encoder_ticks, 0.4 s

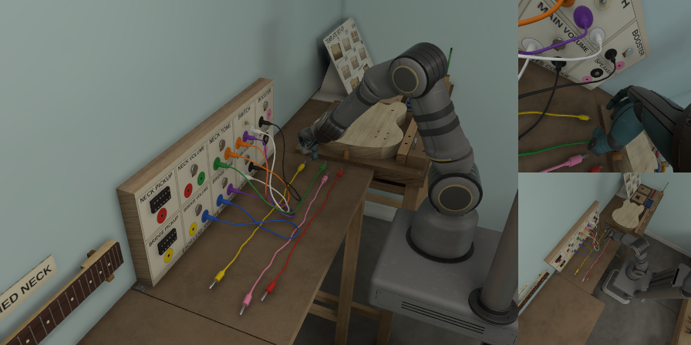R joints -9 19 -32 124 68 -14 -54, 472 -224 115, 8 -26 -96, 76 -61 23, 24, tips 13 14 91, 13 65 91, 5 36 62. Torso joints 588. Base. Camera 75 902 797, 38 -76 -53, -90 -43 -2
1948,2264,1683,3456,2821,1884,1437,24,13,14,91,13,65,91,5,36,62,588,0,0,2048

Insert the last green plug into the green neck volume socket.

2192,2321,1823,3411,2388,1903,1552,24,13,14,90,13,65,91,5,37,62,588,0,0,2048
